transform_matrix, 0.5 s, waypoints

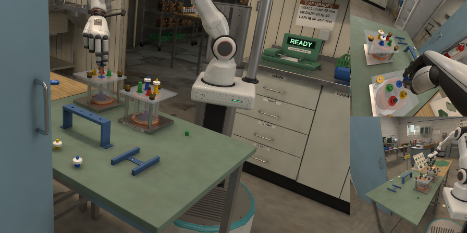R 279 -521 221, 1 2 -100, 94 35 2, 6, tips 20 53 176, 35 81 178, 8 79 177, -14 61 80, -31 59 73. Base. Camera 1745 91 611, -92 -16 -37, -21 97 11
matrix: -0.348 0.938 0.009 0.279 0.938 0.347 0.022 -0.521 0.017 0.016 -1.000 0.221; gripper: 0.006; thumb: 0.020 0.053 0.176; index: 0.035 0.081 0.178; middle: 0.008 0.079 0.177; ring: -0.014 0.061 0.080; little: -0.031 0.059 0.073
base: 0.000 0.000 0.000

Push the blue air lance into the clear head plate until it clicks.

matrix: -0.347 0.938 0.009 0.279 0.938 0.347 0.023 -0.520 0.018 0.017 -1.000 0.166; gripper: 0.000; thumb: 0.026 0.087 0.161; index: 0.030 0.059 0.169; middle: 0.008 0.066 0.170; ring: -0.015 0.061 0.079; little: -0.030 0.059 0.072
